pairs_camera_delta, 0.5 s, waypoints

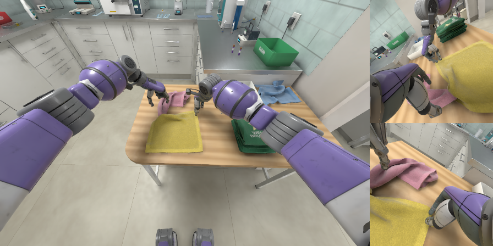R 62 -60 676, -11 78 62, -1 -62 78, 1, tips 15 35 124, 16 59 125, 6 43 74, -10 40 66. L -130 -106 642, 1 65 76, -96 22 -17, 42, tips 15 -8 124, 15 -86 125, 6 -44 74, -10 -41 66. Base. Head 0 52. Camera 1311, 0 -62 -78

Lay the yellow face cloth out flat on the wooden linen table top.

R: position x=+2 y=+5 z=+5 rotation rx=-0.6 ry=+0.3 rz=-0.1 grip=+7 thumb thumb_x=+0 thumb_y=+0 thumb_z=+0 index index_x=-2 index_y=+13 index_z=+3 middle middle_x=+0 middle_y=+1 middle_z=+0 ring ring_x=+0 ring_y=-1 ring_z=+0 | L: position x=+5 y=+30 z=+33 rotation rx=+0.0 ry=+1.3 rz=+1.9 grip=-1 thumb thumb_x=+0 thumb_y=-1 thumb_z=+0 index index_x=+0 index_y=+0 index_z=+0 middle middle_x=+0 middle_y=+0 middle_z=+1 ring ring_x=+0 ring_y=+0 ring_z=+0 | base forward=+0 left=+0 turn_left=+0.0
